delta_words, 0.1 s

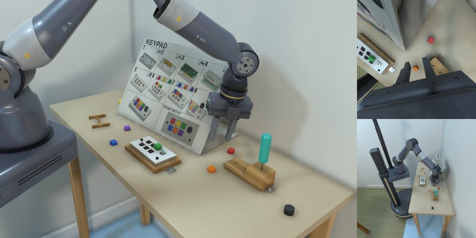R 122 425 791, -16 98 9, 98 14 12, 34. Camera 1308, 1 43 90, 100 -1 0

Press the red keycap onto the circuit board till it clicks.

R right 20 up 1 away 14 tipaway 6 ccw 22
